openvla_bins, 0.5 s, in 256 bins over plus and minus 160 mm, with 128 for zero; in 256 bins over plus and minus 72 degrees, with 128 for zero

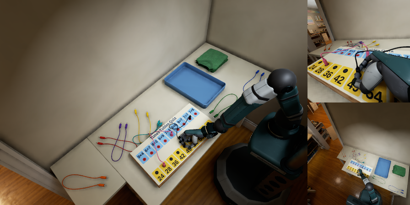R 169 248 1113, -44 88 20, -74 -48 47, 2, tips 20 35 106, 18 59 108, 7 45 62. Base. Camera 1098, -8 -61 -79

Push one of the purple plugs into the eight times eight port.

134 98 115 130 130 130 50 126 119 129 127 137 128 128 126 134 128 128 128
